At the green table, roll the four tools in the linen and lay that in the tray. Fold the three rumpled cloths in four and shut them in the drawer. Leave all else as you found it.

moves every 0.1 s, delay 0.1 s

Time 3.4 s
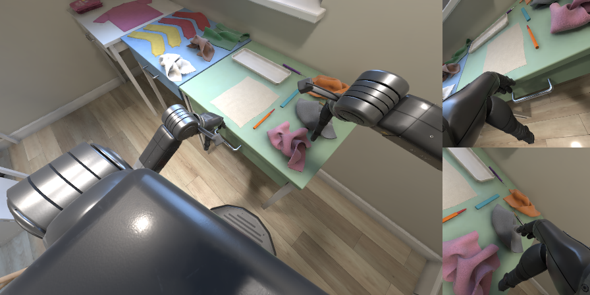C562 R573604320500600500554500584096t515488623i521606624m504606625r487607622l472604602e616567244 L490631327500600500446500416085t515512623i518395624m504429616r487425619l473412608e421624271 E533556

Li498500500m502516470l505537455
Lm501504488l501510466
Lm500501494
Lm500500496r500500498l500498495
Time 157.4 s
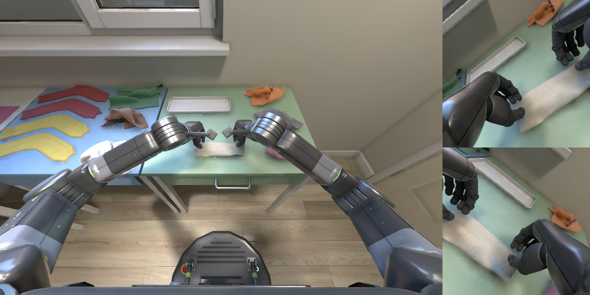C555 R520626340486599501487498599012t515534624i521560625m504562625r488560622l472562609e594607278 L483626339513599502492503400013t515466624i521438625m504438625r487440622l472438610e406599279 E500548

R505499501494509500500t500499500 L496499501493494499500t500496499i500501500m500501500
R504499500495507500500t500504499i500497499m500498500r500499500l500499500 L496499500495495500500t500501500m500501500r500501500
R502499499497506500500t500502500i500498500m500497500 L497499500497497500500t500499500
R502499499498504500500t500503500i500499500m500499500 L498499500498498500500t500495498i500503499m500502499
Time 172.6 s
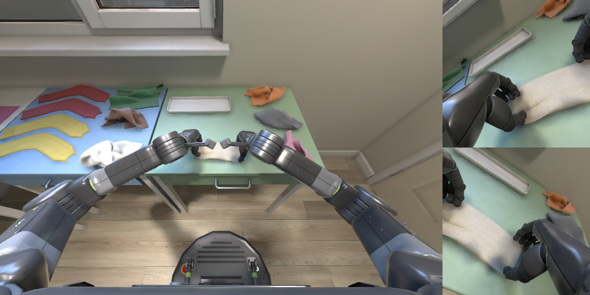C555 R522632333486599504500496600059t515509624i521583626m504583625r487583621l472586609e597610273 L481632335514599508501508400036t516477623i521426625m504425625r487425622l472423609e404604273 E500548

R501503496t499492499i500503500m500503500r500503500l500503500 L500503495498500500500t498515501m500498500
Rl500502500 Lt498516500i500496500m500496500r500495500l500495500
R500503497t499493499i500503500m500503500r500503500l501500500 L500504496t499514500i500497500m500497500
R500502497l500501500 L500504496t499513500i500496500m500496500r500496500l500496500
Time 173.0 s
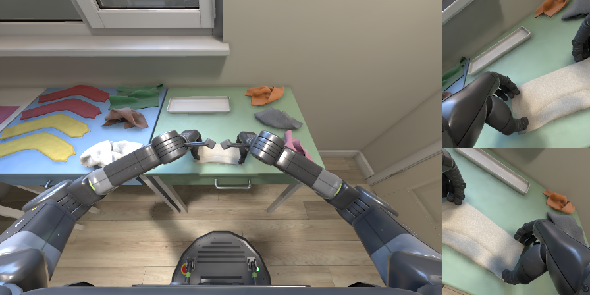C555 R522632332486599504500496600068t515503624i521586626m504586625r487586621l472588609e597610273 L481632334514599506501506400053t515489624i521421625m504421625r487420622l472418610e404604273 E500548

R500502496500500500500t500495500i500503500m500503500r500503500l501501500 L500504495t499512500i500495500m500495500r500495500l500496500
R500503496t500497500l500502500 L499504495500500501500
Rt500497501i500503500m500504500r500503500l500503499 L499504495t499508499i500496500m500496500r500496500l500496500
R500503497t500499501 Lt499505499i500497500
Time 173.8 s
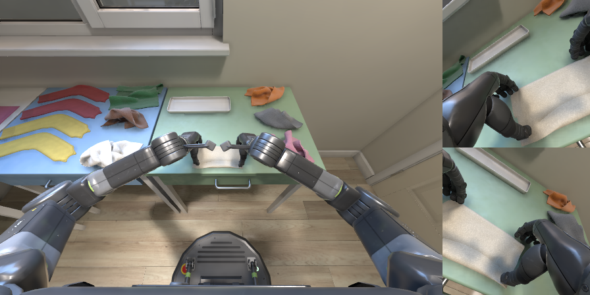C555 R522632331486599503500497600080t515498624i521592626m504594625r487593621l473591608e597610272 L481632332514599505501505400074t515501624i521412625m504412625r487411622l473412610e404604273 E500548

R500503496t499497500i500503500m500502500r500503500l499505498 L500503496t500503500i500496500m500496500r500496500l500494498
R501503496 L500503496500500500500t500501500
R501503496t500497500i500503500m500503500r500503500l500503498 L500503495t499503500i500496500m500496500r500496500l500496498
R500503496m500503500 L500502495t500502500
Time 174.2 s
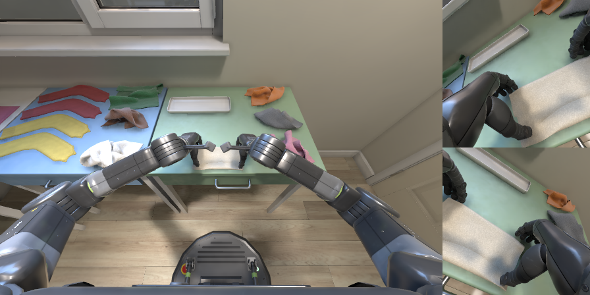C555 R522632330486599503500497600086t515495624i521596626m504596625r487596621l473595607e598611272 L481632331514599504501504400080t515503624i521408625m504407625r487407622l473406608e403604272 E500548

R500504496t499497500i500503500m499505500r500503500l500504498 L500502496t499503500i500496500m500496500r500497500l500496498
R500503496l499505498 L500503496
R500503496t499497499i500503500m500504500r500503500l499506497 L500503496t500503500i500496500m500496500r500496500l499494497
R500503496500500500500m500501500l499504498 L500503496
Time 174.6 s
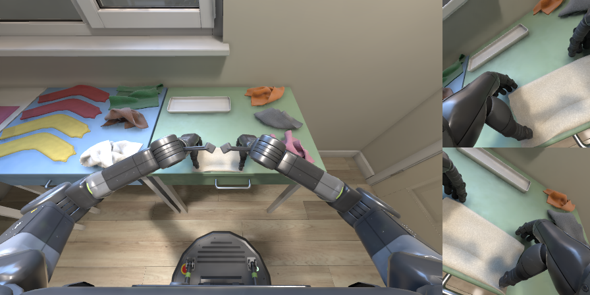C555 R522632329486599503500497600093t515492624i521600626m504601625r487599621l472598606e598611272 L481632330514599504501504400088t515506624i521403625m504403625r487403622l473406607e403604272 E500548

L500502497i500499500
R500503498m500498500 L500502497t499500501
L500502498
Rt500501501 Lt499499501
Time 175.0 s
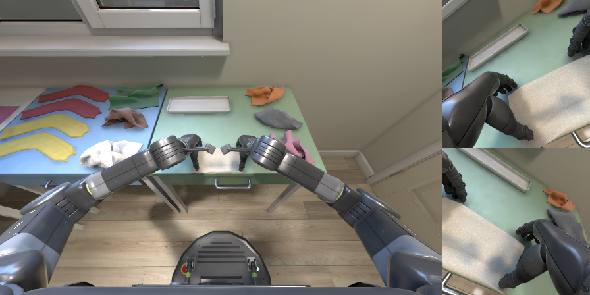C555 R522632329486599503500497600096t515491624i521601626m504602625r487600621l472598606e598611271 L481632329514599504501504400090t515508624i521402625m504402625r487401622l473405607e403605272 E500548

Rm500497501 Lt499498500
Rt500503501i500498500r500499500l500502499 Lt499498500
R500499498500499499500t500508502i500497501r500495500l500499501 L500501499500500501500t499498500
R501495498500498499500t500514502i500495501m500496500 L500499499t499498500
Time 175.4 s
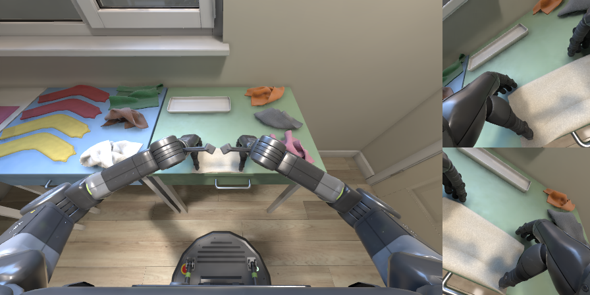C555 R522632328486599503500497600092t515493624i521599626m504601625r487599621l473598606e598611272 L481632329514599504501504400089t515506625i521402625m504402625r487401622l473405607e403605272 E500548

R501489499501497500500t500520502i500492501m500495500 L500497499t499497499
R502483499502496500500t500512501i500495501m500497500 L500494499t500497498
R502483497503494500500t500491498i500504499r500499500l500501500 L500491499t500499499
R502487495505492500500t500492498i500502498m500496500r500497500l500498501 L500490499t500501500
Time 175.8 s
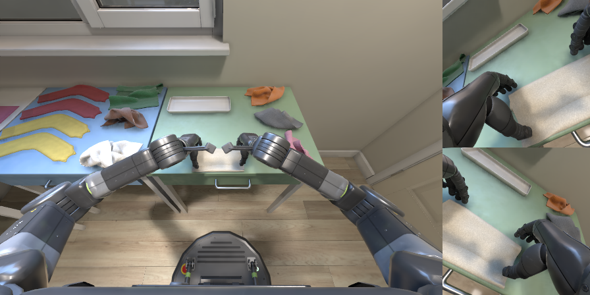C555 R523627328486599504494495600073t515507626i521594627m504596625r487595621l472597606e600608273 L481630329513599504501504400086t515503623i521402625m504402625r487401622l473404607e403604272 E500548

R501493493506491500500i500501499m500496500 L502491500500501500500
R501496492506491500500t500501499i500498499m500495500r500496500l500496502 L503492500t500500501i500501500m500501500r500501500l499498499
R501496492506490501500t500503500i500496500m500496500l500497501 L504493500500500501500
R502496492506490501500t500504500i500496500m500495500r500495500l500496502 L505494500500500502500t500498500i500502500m500502500r500502500
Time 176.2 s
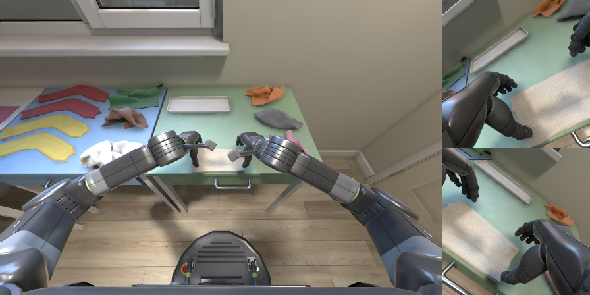C555 R523625325485598510481487597074t515502624i521593625m504591625r487591621l472592608e606606270 L482627329513599504500504400086t514504624i521403626m504402625r487402622l473405607e404603274 E500548

R502496492506490501500t500504500i500495500l500497501 L507495500499500502500t501494501m500501500l500498499
R501497492506491501500t500504500i500495500m500496500r500495500l500495501 L507497500499500502500t500499500m500502500l500498499
R501497493506490501500t500504500i500496500m500497500l500497500 L508498500499500502500t500496500i500502500r500502500
R502497493506490502500t500502500i500499500m500499500r500496500l500498499 L508499500500500502500t500500499i500501500l499499500
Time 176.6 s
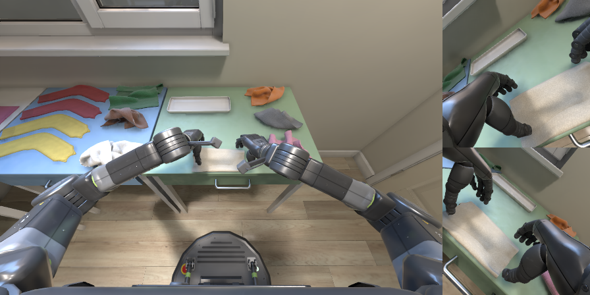C555 R524624323482597516468479592064t515507624i521587625m504586625r487586621l473584610e612604265 L484626329510599503500503400080t515500625i521405626m504404625r487403622l473406607e408603277 E500548

R502496493506490502500t500508500i500496500m500498500 L508499500500500502500t500498500i500501500m500501500r500502500
R502496492506491502500t500503500i500496500m500495500r500496500l499502499 L508499500500500502500t500501500i500502500m500502500r500502500l499500500
R501496492506491502500t500504500i500495500l499498500 L508499500500500502500t500500501m500503500
R501497493506491503500t500504500i500495500m500495500r500495500l500495500 L508499500500500502500t500499500r500502500
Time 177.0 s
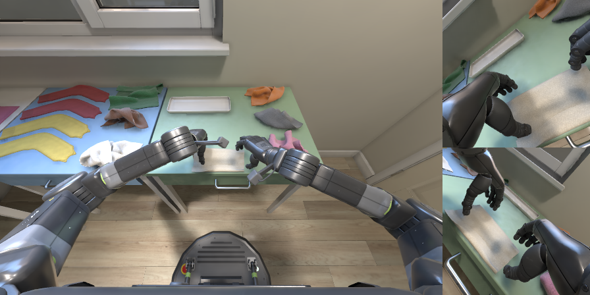C555 R524622320477595522457470585055t515512625i521583625m504582626r487581621l472585610e618601260 L488626330507600502500502400078t515500625i521407626m504406625r487406622l472406607e412604280 E500548

R502497493505490503500i500495500m500496500l500496500 L508499500499500502500t500496500m500501500
R502497493505490503500t500501500i500499500m500499500r500495500l500495500 L508499501499500502500t500492500i500503500m500501500r500502500l501501501
R502497493506491503500t500507499i500496499m500497499 L507500501t500499500i500502500m500502500r500502500
R501497493506491504500t500503500i500496500m500495500r500497500 L507500500500500502500t500497500i500503500m500503500r500503500l500502501
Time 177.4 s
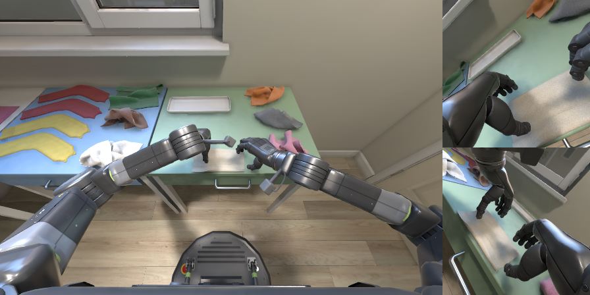C555 R525622318470592525448462576047t515517624i521578625m504578625r487576621l472578610e624596255 L491626330505600501500501400070t515494625i521409625m504408625r487408622l473407608e416604282 E500548

R499499493506492504500t500504500i500495500r500495500l500497500 L507499500500500502500t500502500i500501500m500502500r500501500l500501500
R497502493507494505500t500505500i500494500m500494500r500493500l500495500 L508498500500500502500t500498500i500501500r500502500l500501500
R495505494508496507500t500510500i500490500m500490500r500495500l500490500e500512479 L507499500500500502500t500492500i500504500m500502500
R494505494509496507500t500511500i500489500m500493500r500494500l500490500e496518475 L507499500500500502500t500500499i500501500m500501500r500502500
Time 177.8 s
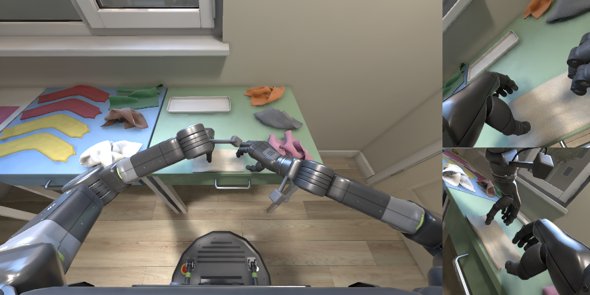C555 R524622316461587531444451567031t515524624i521570625m504570625r487569621l472572610e626596249 L494626330502600501500501400066t515492625i521412625m504410625r487410622l473409608e420604285 E500548

R494505494508497507500t500509500i500490500m500495500l500495500e494519476 L506500500t500495500i500504500m500503500
R495504495507498505500t500503500i500495500m500495500r500496500l500494500e494516480 L505499500499500501500t500504500i501500500m500502500r500501500l500501501
R497503497505498504500t499503500i500496500m500495500r500496500l500495500e495513485 L504499500499500501500i500499500
R498502498503498503500t499504500i500497500m500495500r500496500 L503499501i500499500
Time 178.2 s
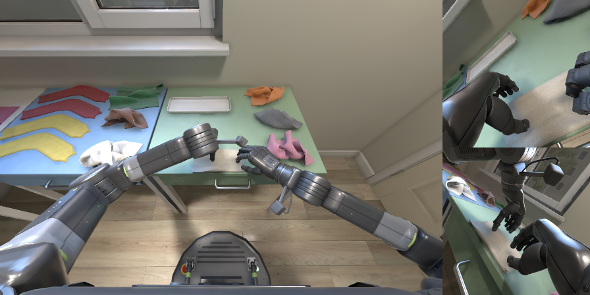C555 R522624314453580537446441560015t515532624i521560625m504562625r487564621l472563610e624603241 L496626331500600500500500400064t515492625i521413626m504413625r487412622l473410609e423603286 E500548

R498501499502499502500t500503499m500499499r500495500 L502500500
Rt501508498i500495499m500498499
R499499499t500501500i500499500m500499500
Rt500505499i500497499m500498500
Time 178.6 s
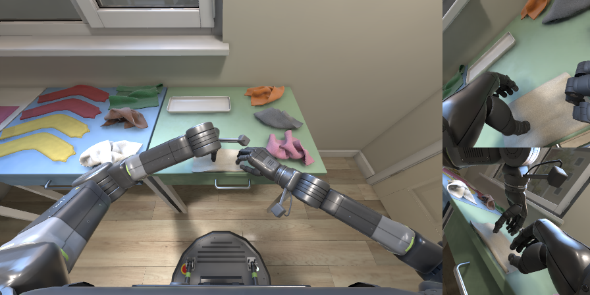C555 R521624314451578538447438558005t516538623i521556625m504559625r487559621l472561610e623604239 L497626331500600500500500400066t515494625i521413626m504413625r487412622l473411609e424603287 E500548

Rt501510497i500495498m500497499
Rt500497501i500502501m500499501
Ri500504501m500500501
R498499499 L498499500
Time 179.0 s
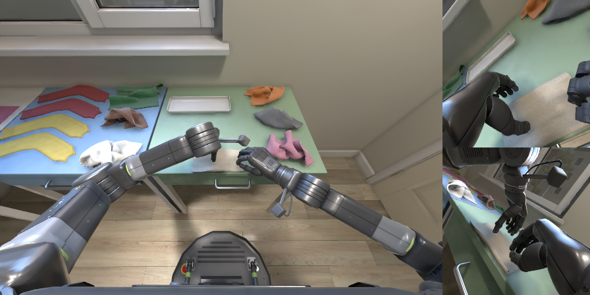C555 R521624314451578538447439558005t515538624i521557625m504558626r487559621l472561610e623604239 L497626331500600500500500400066t515494625i521413626m504413625r487412622l473411609e424603287 E500548

hold
hold
L499500499
hold
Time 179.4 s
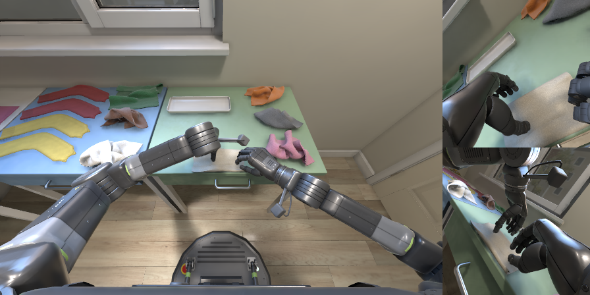C555 R521624314451579538447439558008t515535624i521558625m504558626r487559621l472561610e623604239 L496626331500600500500500400066t515494625i521413626m504413625r487412622l473411609e424603286 E500548

hold
R496500501i500501500m500501500 L499500499
R492500502500499500500t500499500r500501500l500501500e492508502 L499501499e499497501
R488501504500499501500i500501500m500501500e489511505 L499503500
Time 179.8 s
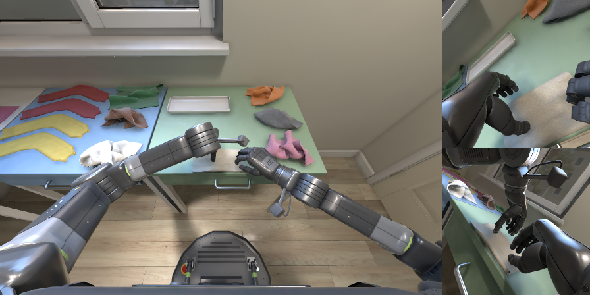C555 R520624315451579538446439558009t515535624i521559625m504559626r487559621l472561610e622605240 L496627331500600500500500400066t515494625i521413626m504413625r487412622l473411609e423603286 E500548

R485501505501498501500t500498500i500502500m500502500r500502500l500501500 L499504500
R484502505501498501500t500499500i500501500r500501500 L499506499499499500500
R484502505501498501500t500499500i500502500r500501500l501502500 L499506499
R484502505501499501500t500499500 L500505500
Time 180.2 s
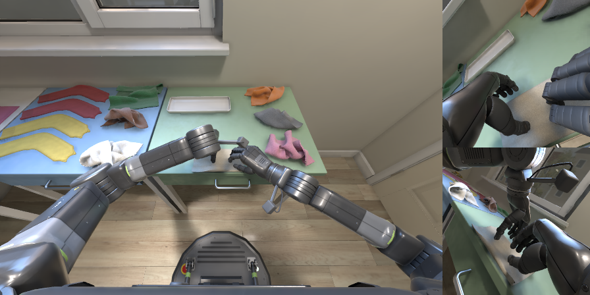C555 R514625317449577538446437556012t515533624i521560625m504561626r487561621l472563610e617609244 L496629331500600499501499400066t515494625i521413626m504413625r487412622l473411609e423604286 E500548

R485503505501499501500m500501500r500501500 L500505500
R487505504501499501500 L500504500
R491506502 L499503499499500500500
R496506500500499500500 L499502499
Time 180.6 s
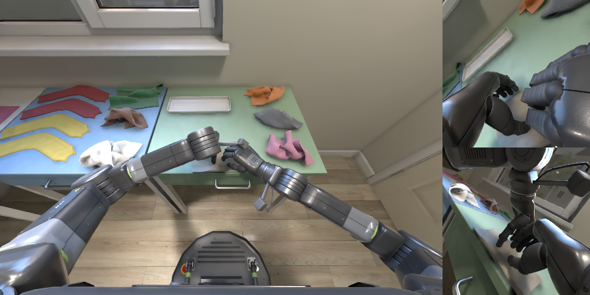C555 R509627319448576538446436554014t515533624i521561625m504561626r487562621l473564610e613613246 L497631331500600499501499400066t515494625i521413626m504413625r487412622l473411609e423605285 E500548

R499505499 L499501500
R500503500 L500501500
hold
hold
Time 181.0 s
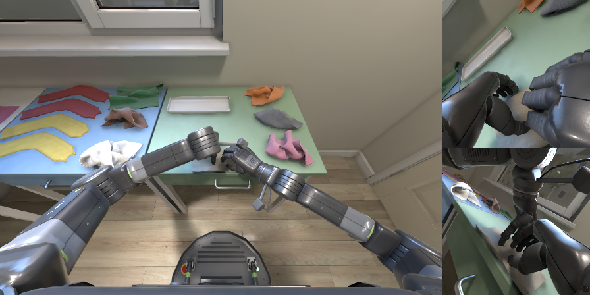C555 R508629319447576537445436554014t515533624i521561625m504561626r487562621l473564610e613613246 L496632331499600498501498400066t515494625i521413626m504413625r487412622l473411609e423605285 E500548

hold
R500498496
R500498493501500500500
R500500494
R499502497
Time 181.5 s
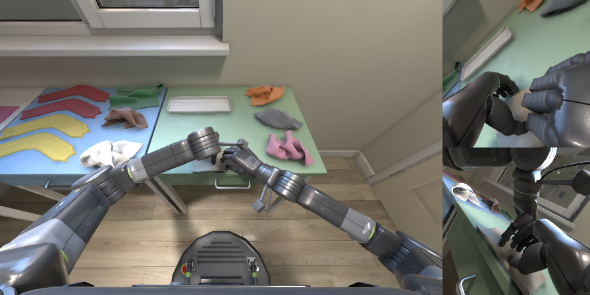C555 R509629317447576538446436554014t515533624i521561625m504561626r487562621l473564610e613613244 L497632331500600498501498400066t515494625i521413626m504413625r487412622l473411609e423605285 E500548

hold
L499499499
hold
hold
R500500500
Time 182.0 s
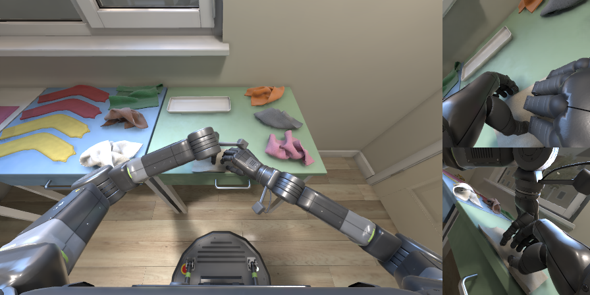C555 R508630317447576538446436554014t515533624i521561625m504561626r487562621l473564610e613613244 L496632331500600498501498400066t515494625i521413626m504413625r487412622l473411609e423605285 E500548

hold
hold
R499500499
hold
R499501499
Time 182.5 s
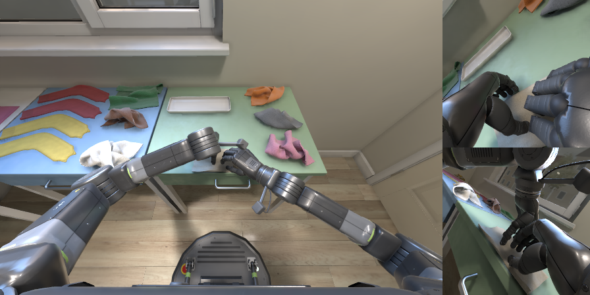C555 R508630317447576538446436554014t515533624i521561625m504561626r487562621l473564610e613614244 L496632331500600498501498400066t515494625i521413626m504413625r487412622l473411609e423605285 E500548

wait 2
Rt500499500
hold
Rt500498500
Lt500498500i500502500m500503500r500503500l500502500
Li500501500m500501500r500506500l500505500
R500500500 Lt500491500i500504500m500502500r500506500l500505500
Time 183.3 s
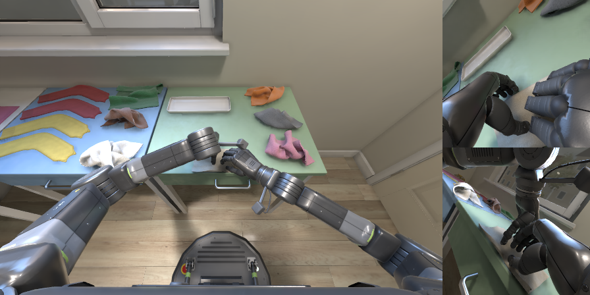C555 R508630317447576538446436554013t515533624i521561625m504561626r487562621l473564610e613614244 L496632331500600498501498400064t515493625i521414625m504414625r487413622l473413609e423605285 E500548

Rt500498501 Lt500499500i500501500r500502500l500501500
Lt500495500i500504500m500503500r500504500l500503500
Lt501489499i500507500m500506500r500504500l500504500
Rt499497501 Lt501483498i500510499m500507499r500504500
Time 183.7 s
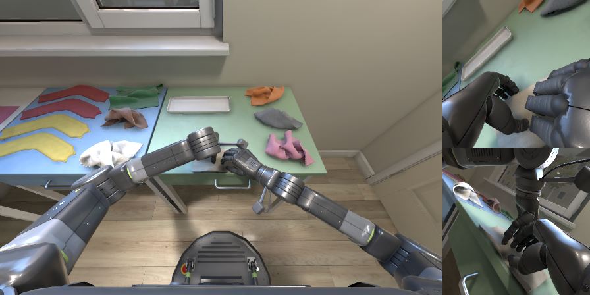C555 R508630317447576538446436554013t515534624i521561625m504561626r487562621l473564610e613614244 L496632331500600498501498400055t515487625i521417626m504417625r487419622l473417609e423605285 E500548

Lt501484497i500510499m500507499r500505500l500505500
Rt499496501 Lt500486497i500510499m500507499r500507500l500506500
Lt500486498i500510499m500507500r500502500
Lt500486498i500510499m500506500r500503499l500504500
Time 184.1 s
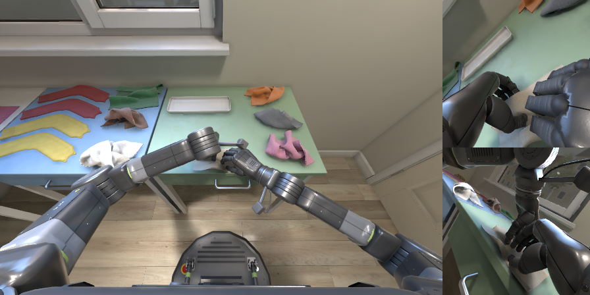C555 R508630317447576538446436554013t515534624i521561625m504561626r487562621l473564610e613614244 L496632331500600498501498400042t516480624i521423625m504423625r487423622l473424609e423605285 E500548

Lt500485497i500510499m500506499l500503500
Rt499495501 Lt501484497i499511499m500507499l500503500
hold
Lt500483497m500507499
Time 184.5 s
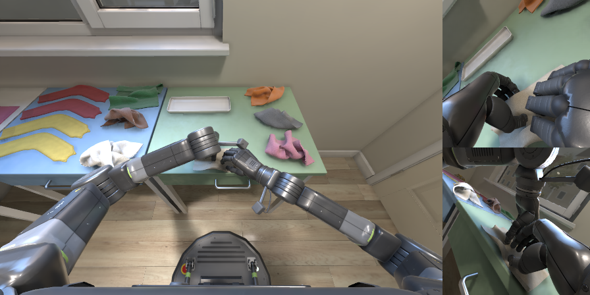C555 R508630317447576538446436554013t515533624i521561625m504561626r487562621l473564610e613614244 L496632331500600498501498400041t516480624i521424626m504424625r487424621l473428609e423605285 E500548

Li500511498l500501500
Rt499494500 Lm500507498
Lt500482496l500501500
hold
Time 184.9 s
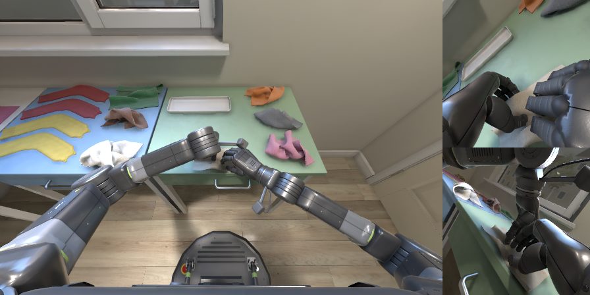C555 R508630317447576538446436554014t515533624i521561625m504561626r487562621l473564610e613614244 L496632331500600498501498400040t516481624i521425626m504425625r487425621l472429609e423605285 E500548

Rt499495501
Lm501507499
hold
Rt499495502
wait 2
L500501501
L500501503
L499501506
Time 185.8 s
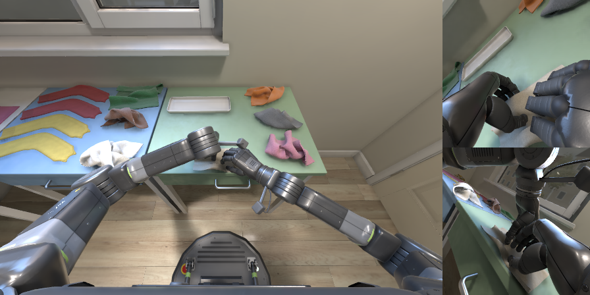C555 R508630317447576538446435554014t515532625i521561625m504561626r487562621l473564610e613614245 L497632332500600498501498400040t516481624i521425626m504425626r487425621l472430609e424605286 E500548

R499500499 L499500509
L499500510
L499500511t501481496
L499500511l500501500
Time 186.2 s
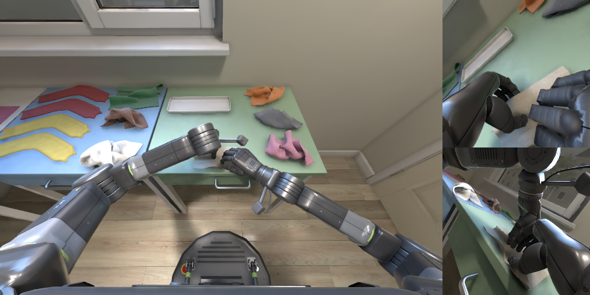C555 R508630317447576538446436554014t514532625i521561625m504561626r487562621l473564610e613614244 L496632335499600498500498400040t515481624i521426625m504426626r487425621l472430609e424604286 E500548

L499500511
L499500511
Rt501495501 L499500511i500509498
L499500510
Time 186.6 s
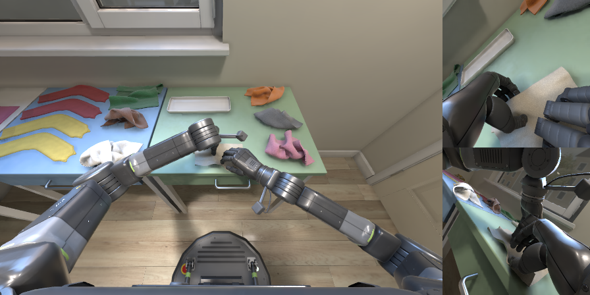C555 R508630317447576538446436554014t514532625i521561625m504561626r487562621l473564610e613614244 L496632339500600498500498400039t515481624i521427625m504426626r487425621l472430609e425603288 E500548

L499501509
Rt501495500 L499502507r500501500
L499501506m500506499
hold
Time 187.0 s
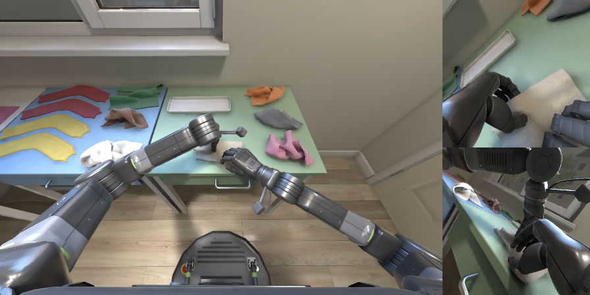C555 R508630317447576538446436554014t515532624i521561625m504561626r487562621l473564610e613614245 L497631342500600498500498400038t515480624i521428625m504427625r487426621l472430609e426602288 E500548

R500500500 Lr500501500
Lt501481496
hold
L499502501
Rt500496502
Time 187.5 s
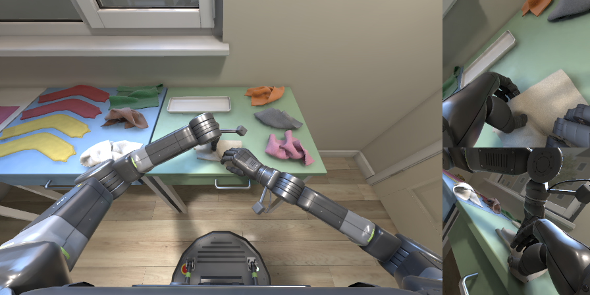C555 R508630317447576538446436554015t515532624i521561625m504561626r487562621l473564610e613614244 L497631342500600498501498400037t515480624i521428625m504427626r487426621l472430609e426602288 E500548

hold
hold
hold
hold
R500497500 L498502500501500499500
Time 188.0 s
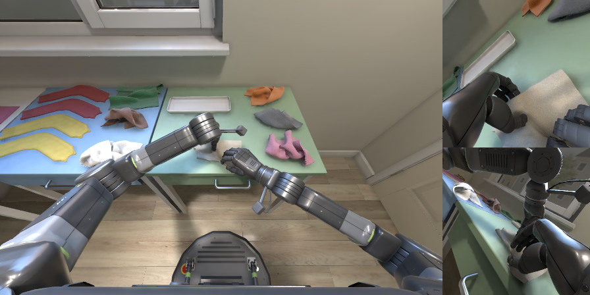C555 R508630317447576538446436554014t515533625i521561625m504561626r487562621l473564610e613614245 L497631343500600498501498400037t515480624i521428625m504427626r487426621l472430609e426602289 E500548

R500494499
R501490498
R502487498t500499499
R504487497499500500500t500503499 L499501500
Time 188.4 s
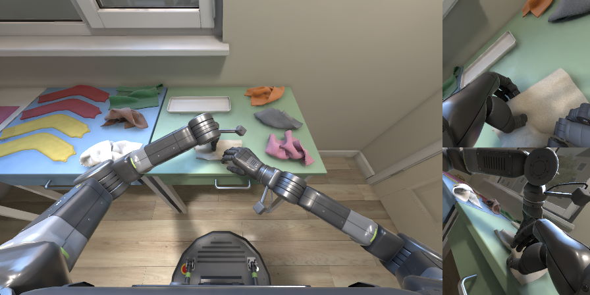C555 R509627317447576538446436554018t515528625i521561625m504561626r487562621l473564610e614612245 L496631343501600499500499400037t515480624i521428625m504427626r487426621l472430609e425602288 E500548

R507489497 L499500501
R508490496499499499500t500503500 L499499501
R510491496 L499499501i499509498r500501500l500501500
R510492496499498499500 L499500501t502489498i500507499m500505499l500503500
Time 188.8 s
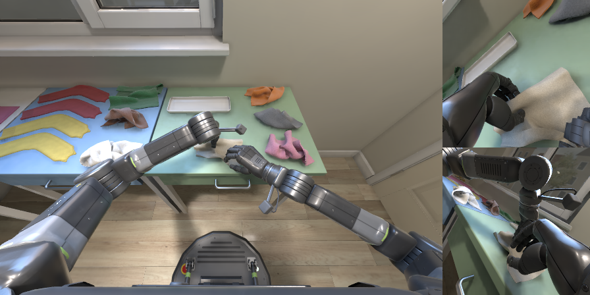C555 R512623315448577536445437554014t515532625i521561625m504561626r487562621l473564610e618608245 L496631343500600498501498400017t516466621i521434624m504432625r487427621l472431609e426602288 E500548

R510493495499498499500 L499496503t501494499i500505500m500504499l500504500
R510493495499499499500 L499494502t501494499i500506499m500504499r500501500
R510494494499499499500 L500493502t500493498i500506499m500504499l500503500
R511493495499499499500 L500492502i500506499m500504500l500503500
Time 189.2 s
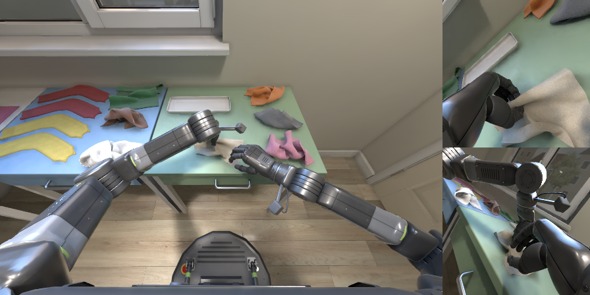C555 R517621313448578534443438554014t515532625i521561625m504561626r487562621l473564610e623602245 L496629344500600499501499400007t516460621i521439623m504436624r487428621l472435609e426601289 E500548

R510493495498498498500 L499491503t500496499m500503500r500501500l500503500e500493505
R509494495 L499491503t500497500i500503500l500503500
R507495496499499499500 L499491503t500496500i500503500m500502500
R506496497 L500493502i500504499m500502500r500501500l500502500
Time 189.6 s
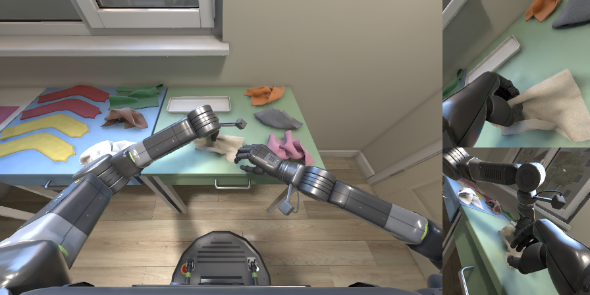C555 R521619311449580532441441554014t515532625i521561625m504561626r487562621l473564610e628595244 L496626345500600499501499400002t516458621i521441624m504439624r487429621l472438609e426599290 E500548

R504496498 L499493502t501495499i500505499m500503500l500503500
Lm500503499
Lt501494498i499506499m500503500l501503500
Li499506498m500503500r500501500
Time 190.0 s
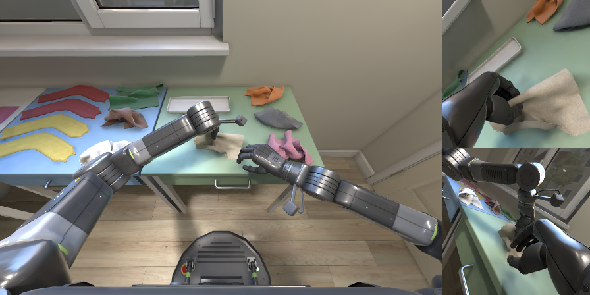C555 R522618311449580532441441554014t515532625i521561625m504561626r487562621l473564610e629594244 L496625346500600499500499400000t516457621i521442624m504442624r487430621l472441610e426598291 E500548

Lt500493498i499507498
Ll500502500
Lm500502499
Lt501492497i500508498m500503499r500501500
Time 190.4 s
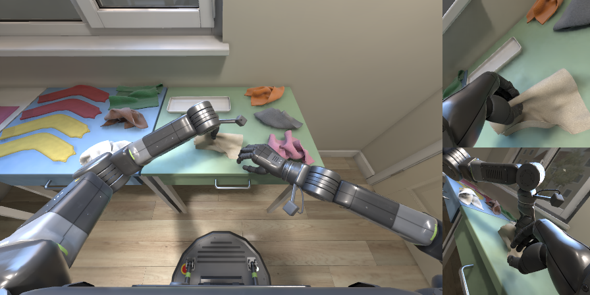C555 R522618311449580531441441554014t515532625i521561625m504561626r487562621l473564610e629594244 L496625346500600499501499400000t516458622i520442625m504443624r487431621l472443610e426598291 E500548

hold
Ll500501499
Lt501491496l500502499
hold
